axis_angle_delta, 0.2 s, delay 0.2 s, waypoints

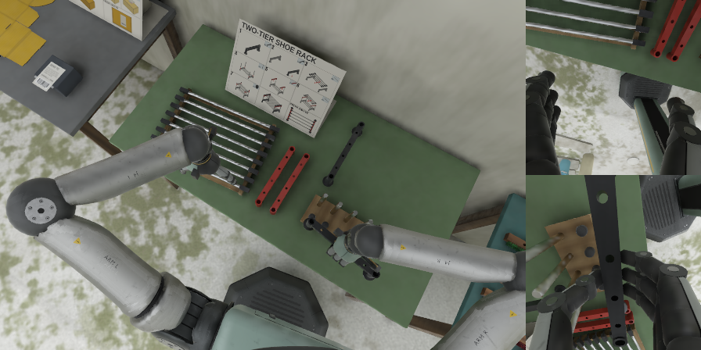R 375 -84 198, 0 1 -100, -93 36 0, 16, tips 0 -19 144, 23 15 147, 0 16 147, -23 16 146. L 429 362 301, -1 0 -100, 0 -100 0, 126, tips 0 76 145, 23 -74 147, 0 -74 147, -23 -74 147. Base. Camera 211 101 1260, 27 11 -96, 35 -94 -1

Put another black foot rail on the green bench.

right position: 3.9 -4.6 6.6; rotation: 0.00 0.03 -1.00 10.7; gripper: 0.2; thumb: 0.0 2.0 -0.9; index: 0.0 -1.2 -0.5; middle: 0.0 -1.1 -0.4; ring: 0.0 -1.1 -0.4
left position: -0.1 0.0 0.0; rotation: -0.50 -0.86 0.05 0.4
base: 0.0 0.0 0.0
